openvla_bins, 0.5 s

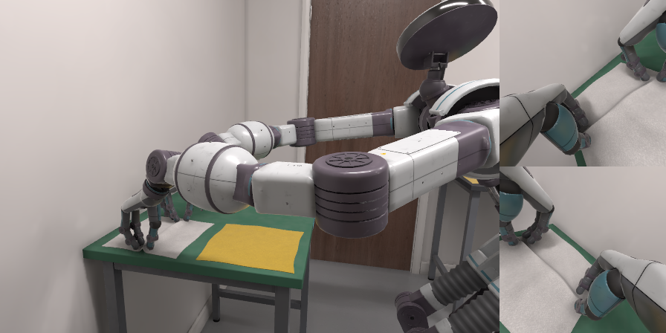R -231 164 1093, 1 98 21, -100 0 7, 19, tips 22 38 153, 30 67 155, 6 87 154. L -292 204 904, 0 98 21, 91 9 -40, 16, tips 21 -36 153, 30 -73 155, 6 -71 155. Base. Camera 413, 0 -98 -21

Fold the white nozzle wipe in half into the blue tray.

128 128 128 128 128 128 0 130 144 123 127 117 123 128 122 126 128 128 128 128 128 128 8 128 128 128 128 135 128 128 133 128 128 128 128
